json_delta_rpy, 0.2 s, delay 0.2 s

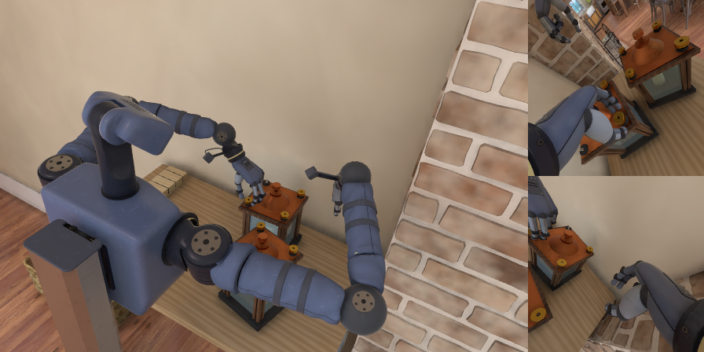R 477 -366 1203, 5 2 -100, 94 34 6, 37, tips 15 21 125, 23 72 125, 6 73 125, -10 40 66, -21 39 59. L 485 -74 1078, -1 -5 -100, 6 100 -5, 36, tips 15 -21 125, 24 -72 126, 6 -72 125, -10 -40 66, -21 -39 59. Base. Camera -450 -606 1994, 71 36 -61, 51 -86 7

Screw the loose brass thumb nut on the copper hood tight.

{"left": {"grip": 0.36, "thumb": {"thumb_x": -0.1, "thumb_y": -3.0, "thumb_z": 0.0}, "index": {"index_x": -0.6, "index_y": 3.0, "index_z": 0.2}, "middle": {"middle_x": 0.0, "middle_y": 1.9, "middle_z": 0.3}}}
